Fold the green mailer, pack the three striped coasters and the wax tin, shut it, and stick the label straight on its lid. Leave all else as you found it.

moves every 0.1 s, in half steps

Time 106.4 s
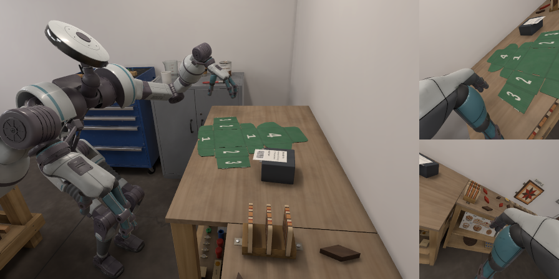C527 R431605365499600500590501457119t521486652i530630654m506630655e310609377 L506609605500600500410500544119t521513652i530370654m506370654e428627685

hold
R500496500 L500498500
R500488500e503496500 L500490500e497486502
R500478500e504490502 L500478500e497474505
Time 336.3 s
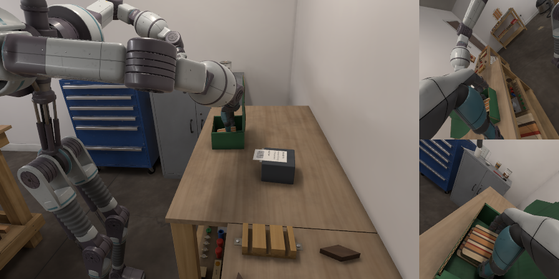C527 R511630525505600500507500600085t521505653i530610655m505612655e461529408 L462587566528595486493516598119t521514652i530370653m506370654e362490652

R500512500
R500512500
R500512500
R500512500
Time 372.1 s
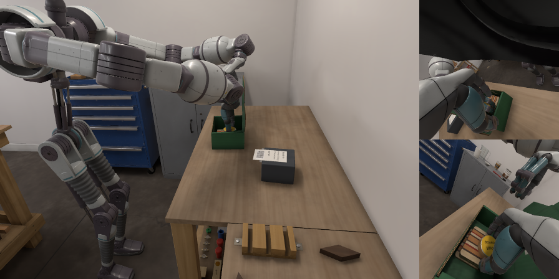C527 R511627525505600499508500600067t521514653i530602655m506601655e438531423 L515595564505597475572514568054t521479653i530405654m506405654e440561645

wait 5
R500498500
hold
hold
R498500501
hold
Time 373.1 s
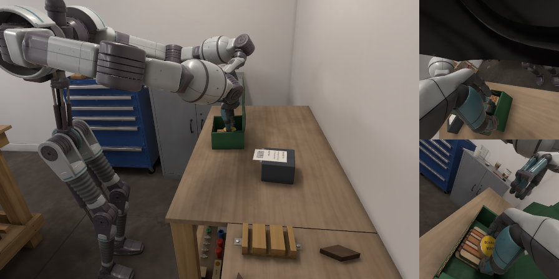C527 R511627525505600499508500600068t521514653i530602655m506602655e438531423 L515595564505597475572514568054t521479653i530405654m506405654e440561645

R498494501
R498458501500498500500
R495420497502496499500t500501500i500499500m500499500e493458482
R494406479503486498500e484460470
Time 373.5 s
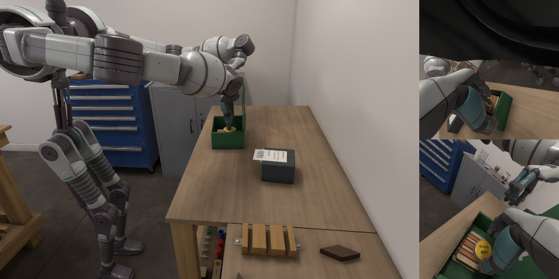C527 R511618525506600500506500600068t521514653i530602655m506602655e437527421 L516595564505597475572514568054t521479653i530405654m506405654e440561645

R492424458506476498500t500502500i500498500m500498500e477484465
R497450441508470497500t500503500m500499499e476510463
R500468433509468495500t501507500i499496500m500498499e475518466
R502478432508466497500t500502500i500498500e479520473
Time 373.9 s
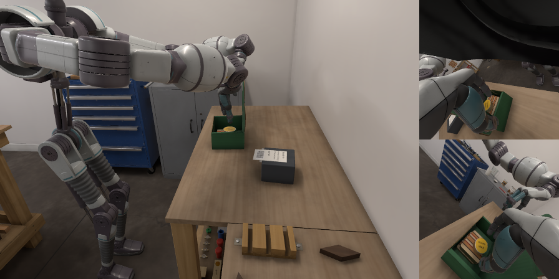C527 R510606515509599506487495599062t521517653i530600655m506600654e432526414 L515596564505597475572514568054t521479653i530405654m506405654e440561645

R500480433508464497500t500502500i500498500m500498500e484518480
R500480433508464497500i500499500m500499500e488514484
R500482433508466497500t500501500e490512487
R500480433509466495500t500505499i500496499m500499500e491508492
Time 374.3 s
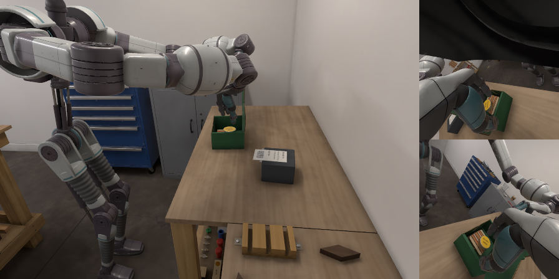C527 R510601502510598514462490592059t522519653i530598655m506598654e429529410 L515595564505597475572514568054t521479653i530405654m506405654e440561645

R500482433508464497500t500502500i500497500m500497500e493504495
R500480433508464497500t500502500m500499500e499502498
R501484438506468495500t500505500i500497500m500498500e500502500
R502488460503480498500t500499500i500499500m500501500
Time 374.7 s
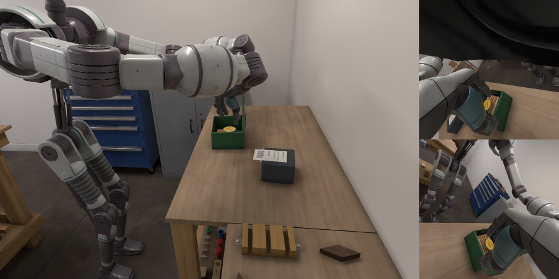C527 R510596487509597524439486578051t522523653i530594654m506596654e427530408 L515595564505597475572514568054t521479653i530405654m506405654e440561645

Rt500499500i500501500m500499500
R499506498498498501500
Ri500501500
hold
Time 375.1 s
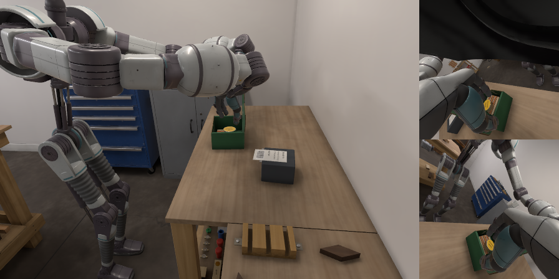C527 R510596487508597524438486577053t522521653i530595655m506596654e428530409 L515595564505597475572514568054t521479653i530405654m506405654e440561644

R500500500
hold
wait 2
R500502500
hold
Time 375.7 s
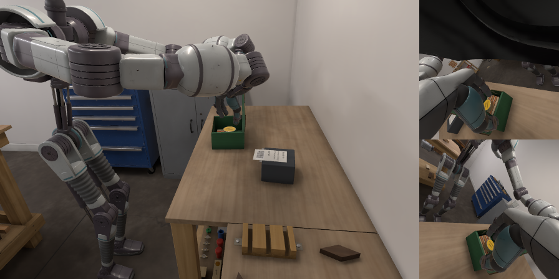C527 R510596487508597523438487577053t522521653i530595655m506596654e428530409 L515595564505597475572514568054t521479653i530405654m506405654e440561644

hold
hold
R527498499500498500500 L526500500500498500500
R556498499500496500500 L552500502500494500500
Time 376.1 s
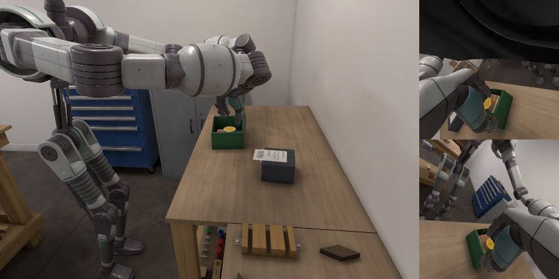C527 R511596486508597523437487577053t522521653i530595655m506596654e429530411 L517595564505597475572514568054t521479653i530405654m506405654e441560643

R574500500e548500567 L567500498
R571504502e546498568 L563504493
R552502520e536500558 L544500475
R528498539e526500546 L519496459
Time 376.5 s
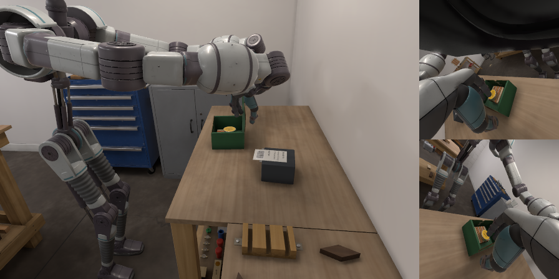C527 R526597489507597524436486576053t522521653i530595655m506596654e438530424 L530595561505597475571515569054t521479653i530405654m506405654e448556633

R510498551e519500533 L500498449
R504498550e513500523 L495500453
R502498534 L498498468
L501500489
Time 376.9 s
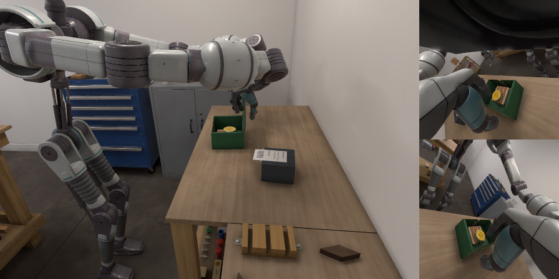C527 R526597497507597523437487576053t522521653i530595655m506596654e441531430 L529595553505597476571514570054t521479653i530405654m506405654e450556627

hold
hold
hold
R500500500
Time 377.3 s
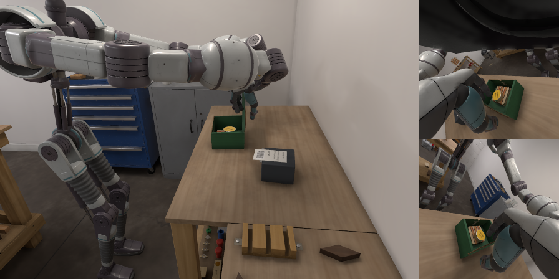C527 R527596497508597523437487576053t522521653i530595655m506596654e441530429 L529595553506597476571514570054t521479653i530405654m506405654e450556627

hold
R503500500 L500500500
hold
hold
hold
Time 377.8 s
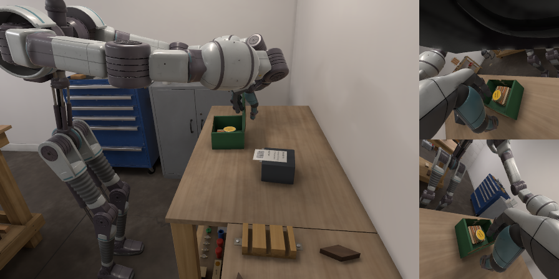C527 R527596497508597523437487576053t522521653i530595655m506596654e441530430 L529595553505597475571514570054t521479653i530405654m506405654e450556628

R494500499500514500500 L496500501500484500500t500499500
R489500499500530500500t500504500i500498500m500499500 L490500503500470500500t500495500i500502500m500501500
R485500497500538500500t500508500i500495500m500498500 L487502506500462500500t500498500i500501500
R484498500502538499500t500508499e458494434 L484498502499462498500t500496500i500504500m500505500e463522563
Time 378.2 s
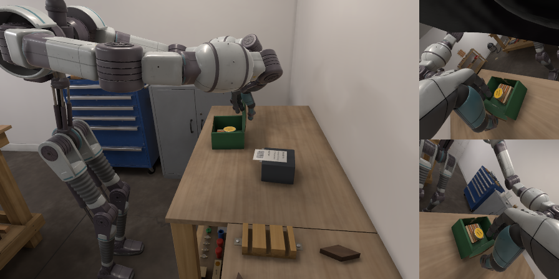C527 R526597497511597521450487586049t522524653i530593655m506595654e436531421 L528595553509597478558513581050t521476653i530406654m506405654e446560635

R484498500503538498500t500509498i500494499m500496499e456490435 L484500500498462497500t500499500i500501500m500501500e460520562
R484500502503538495500t501508498i500495499e455492436 L483502498496462495500t500495500i500503500m500501500
R484500505503538495500t501506499e454492439 L483502498496462495500t501491498i500504499m500501499
R482500507503538495500t501507499i500496499m500494499e456490445 L482502497496462495500t502489498i500505499m500502499
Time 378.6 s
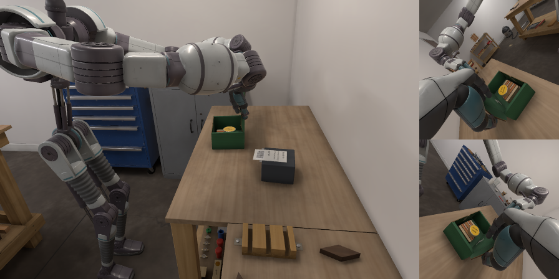C527 R523597497519597518474488596039t521531652i530587654m506594654e428528409 L525595553518596480534513593046t520474653i530409654m506407654e438564647

R482500509503538495500i500497500m500494500e460486453 L481502492496462495500t502488498i500506499m500505499
R482500512501538494500t501507499i500497500e465478459 L482500487498464494500
R484502515501536494500t501507499i500497500m500496500e474472470 L482500484499466493500i500504500m500504500
R484502518499532496500t501507499i500497500m500496500 L482502484501468494500t501493499i500503500m500503500
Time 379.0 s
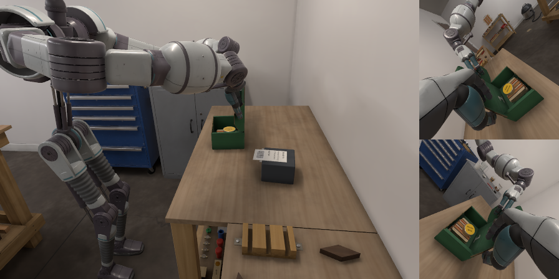C527 R519597499527596512501488599031t521534652i530583653m506588654e421524401 L522596551526596486509512599033t521467652i530415653m506411653e431566656

R485500520498526494500t501507499i500497500 L483500482502474493500t501493499i500503500m500503500
R487504523493522495500m500497500 L485502481505480493500i500503500m500503500
R490504523492516496500t501506499i500498500 L488504479506484495500t501493499i500503500m500503500
R493500521490512497500t501502500i500501500m499500500 L492502481508488497500t500496500i500501500
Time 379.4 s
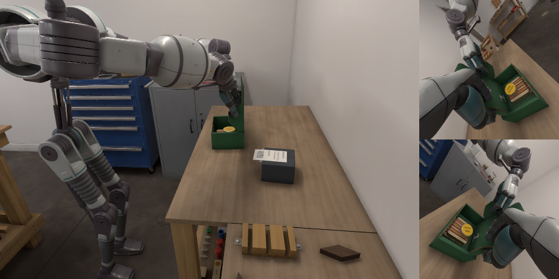C527 R517597503531595503517491598025t521537652i530580653m506585654e421515400 L519596548531595494493509599027t522464652i530419653m506415654e429566658

R495502519490508497500t501504500i500500499m499500500 L496502482509492498500t500495499i500501500m500502500
R498502517490506497500t501501500i500502500m500501500e517460522 L498502484509494498500t500498500i500499500m500501500
R498504514490508500500t501504499i500499500m500500499e517460525 L499502486509492498500t500496499i500501500
R502502509491510502500t501504499e516462523 L500502490508490501500t500495499
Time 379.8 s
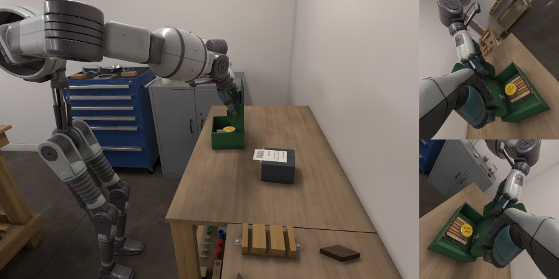C527 R516598506532595495522497597026t521537652i530581653m506585654e424507404 L518596545533594501487503599025t522463652i530419653m506416654e431565656

Rt501507499i500496500m500497500 L502500496506492501500t501493499i500504500m500503500
Lt501493499
Rt501506499i500497500m500497501 Lt501493499i500503500m500503500
Rt500503500i500499500m500498500 Lt500497500i500501500
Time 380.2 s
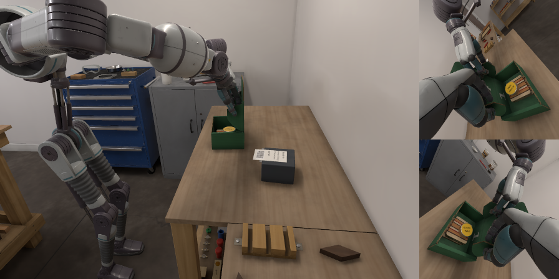C527 R516597506532595492525500597019t522540652i530577653m506582654e425504406 L518596545532594505484501599017t522459651i530423653m506419654e432565655

Rt501504499i500498500m500498500 Lt500496500i500502500m500502500
Rt501505499 Lt500496499
Rt501507499i500497500m500497500 Lt500494498i500504499m500503499
Lt501493498m500503499
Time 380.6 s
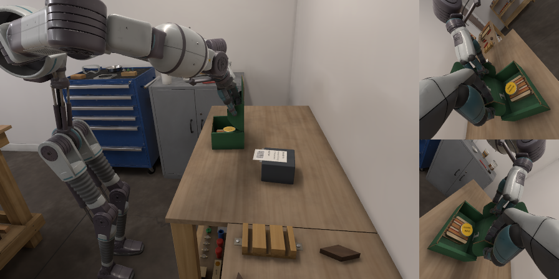C527 R516597506532595492525500597014t522542652i530575653m506580654e425504406 L518596545532594505484501599013t522457651i529425653m506421653e432565655

Ri500497500m500497500 Lm500503500
Rt500506498i500497499m500497499 Li500501500
Ri500497499m500497499 Lt500496499i500501500
Lt500496499i500502500m500501500
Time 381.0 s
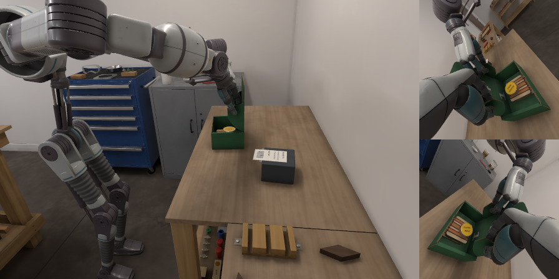C527 R516598506532595492525500597007t522546651i530572653m506576653e425504406 L518597545532594505484500599008t522454651i529427653m506424653e432565655

Rt501504499 Lt500496499m500501500
Ri500499500 Lt500496499m500501500
Lt500495499i500501500m500502500
Rt501504499m500499500 Li500501500
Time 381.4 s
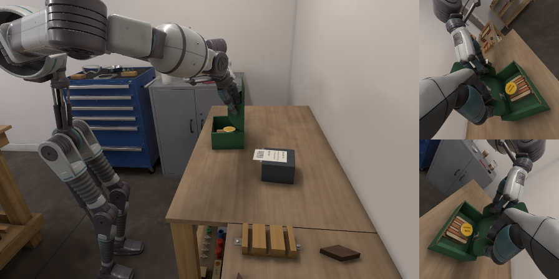C527 R517598506532595492525500597005t522547651i530570652m506576653e425504406 L518596545532594505484500599005t522453651i529429653m506425653e432565655

Ri500499500
Lt501496499i500502500m500501500
Rt501504499m500499500 Lm500501500
Lt500496499
Lt500495499m500501500
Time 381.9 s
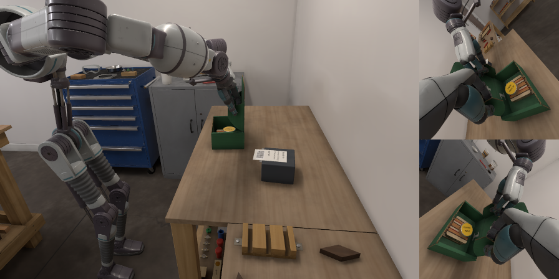C527 R517598506532595492525500597003t522548651i530570652m506574653e425504406 L518596545532594505484500599001t522451651i529430653m506428653e432565655

Rt501504499i500499500m500499500 Lt500499500i500499500
Lt500498500i500501500
Lt500496499
Rt501505499i500499500 Lt500499500i500499500m500499500
Rm500499500 Lt500500501
R498502501499502498500 L499502498t500498500i500501500m500501500
R491506502497502490500i500498499 L492506499500500490500t500499500i500500501m500500501
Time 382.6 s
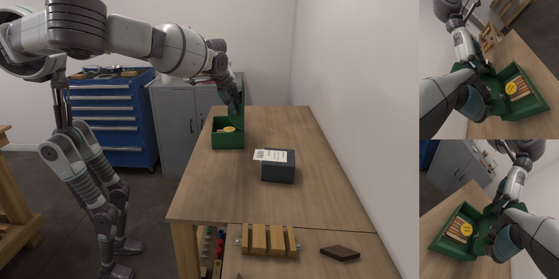C527 R516598506532594492525500597002t522549651i530569653m506573653e425504406 L518596544532594505484500599004t522452652i529429653m506427653e432565655

R483510501498500481500m500499500e492470496 L483510501499500480500t500497499i500501500m500501500
R476514501500500477500e485490484 L476514501499500476500t501496498i500502499
R484510502499500483500e488508484 L484506500499500483500t501494498i500503499m500502499
R494504502t501505499i500498500e494512492 L494502499t501496499i500501500m500501500
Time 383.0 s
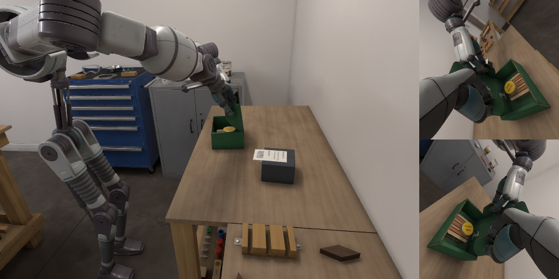C527 R513599506544589490526498597001t522549651i530569652m506572653e423502404 L514599545545589505484503599001t522451652i529431653m506428653e426568660

L503498498t501495499i500502500m500501500
Lt501494498i500502499
Ri500497499m500499500
R500504500 Lt500493498i500504499m500502500
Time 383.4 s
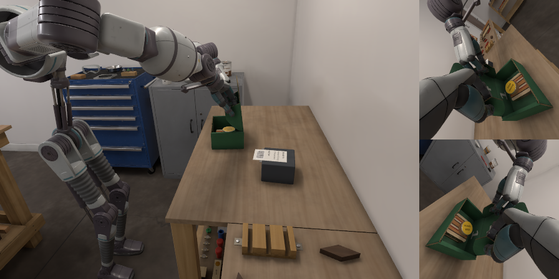C527 R513599506544589490526498597001t522549651i530569653m506572653e422502404 L515598545545589505484503599000t522451652i530430653m506429653e426568660

Rt501505498
R502502499
Li500505499
Lt501492498
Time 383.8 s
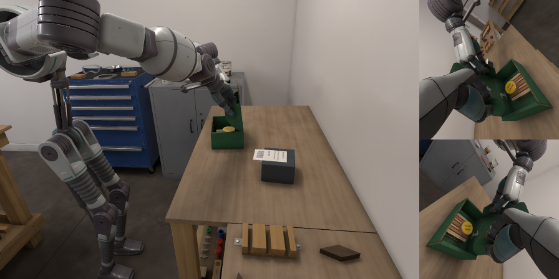C527 R513599506544589490526498597000t522549651i530569653m506571653e422502403 L515598545545589504484503599000t522451652i530431654m506430654e426568660

Ri500497499 L501502502
Lm500502499
Li500505498
hold
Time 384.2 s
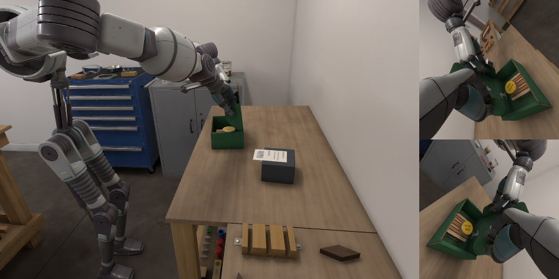C527 R513599506544589490526498597000t522549651i530569653m506571653e422502403 L515598545545589504484503599000t522451652i530432654m506431653e426568660

R498504501500500497500 L499504498500500497500t500491497
R488510502499500486500e484548477 L490510500499500486500
R478516502499500476500e469588458 L480518501499500476500
R474522500498500468500e460616453 L474524500499500470500
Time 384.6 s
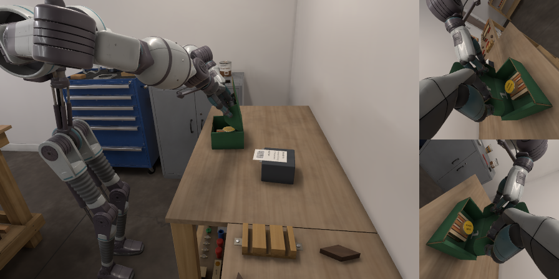C527 R510601506554584490525496597000t522549651i530569653m506571653e419511399 L512600545555583504484506599000t521450652i530432654m506431653e422570663

R474524500498500466500 L473526501500500464500
R476526499497500461500 L474528500497500461500
R477530500499500460500 L474532500497500461500
R478532502498500458500 L476534501499502460500
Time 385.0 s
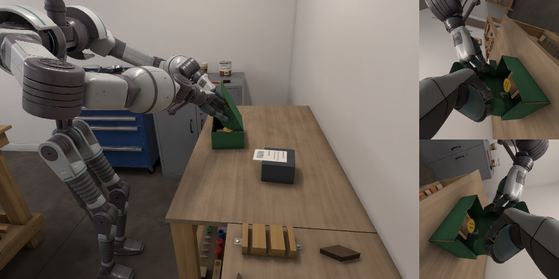C527 R506605507574567489523491597000t522549651i530569653m506571653e410535392 L508605545575566503486511598000t521450652i530432654m506431653e411579667

R480532501498500458500 L477536500499502460500
R482534499498500458500 L480538501499500460500
R484536500498500458500 L482538499499500460500
R487536500498500458500e444604506 L484538500499500460500
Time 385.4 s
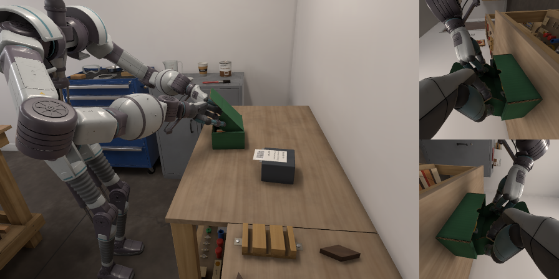C527 R503611507589544488520486597000t522549651i530569653m506571653e398558390 L504610545590544502490516598000t521450652i530432654m506431653e396594666

R487538500498500458500e444600514 L487540500499500460500
R491530502498500468500e456576512 L490532500499500470500
R496516501 L493520501500500484500
hold
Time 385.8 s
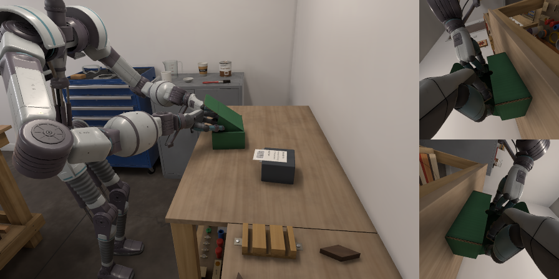C527 R501615507595528488517484597000t522549651i530569653m506571653e390572392 L503614546596528501493518598000t521450652i530432654m506431653e381607661

hold
hold
R500500500
Lt501494498i500504499m500501500
Lt500498500i500501500
